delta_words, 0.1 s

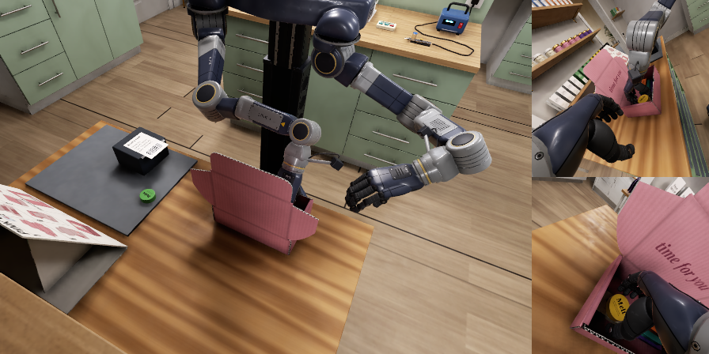R 80 710 518, 0 100 0, -46 0 -89, 64, tips 15 7 124, 21 86 125, 4 86 126, -13 87 122, -28 89 109. L 259 586 476, -26 96 -1, 96 26 5, 58, tips 15 -10 125, 21 -83 125, 4 -84 125, -13 -84 121, -28 -86 109. Base. Camera 1609, 3 73 68, 100 -4 0

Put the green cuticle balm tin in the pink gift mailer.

R up 12 close 1t501500500i500500500m500500500r500499500l500500500 L right 0 tipaway 0 close 1t500500500i500500500m500500500r500500500l501500501 B500500500
